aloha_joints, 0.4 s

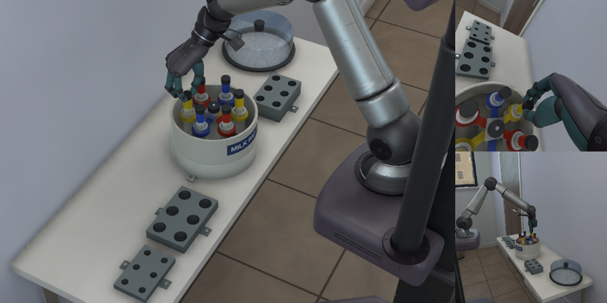R joints 5 39 -7 87 -129 -58 71, 584 23 194, 1 0 -100, 36 93 0, 15, tips 15 31 125, 25 60 126, 6 61 125, -10 43 56, -22 41 51. Torso joints 719. Base. Camera -320 1060 1365, 43 -56 -71, -80 -60 0
[0.087, 0.677, -0.129, 1.526, -2.258, -1.007, 1.234, 0.15, 0.015, 0.031, 0.125, 0.025, 0.060, 0.126, 0.006, 0.061, 0.125, -0.010, 0.043, 0.056, -0.022, 0.041, 0.051, 0.719, 0.000, 0.000, 0.000]

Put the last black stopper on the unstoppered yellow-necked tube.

[0.093, 0.690, -0.131, 1.512, -2.258, -1.015, 1.231, 0.00, 0.018, 0.050, 0.119, 0.022, 0.048, 0.122, 0.005, 0.054, 0.121, -0.010, 0.043, 0.055, -0.021, 0.041, 0.052, 0.719, 0.000, 0.000, 0.000]
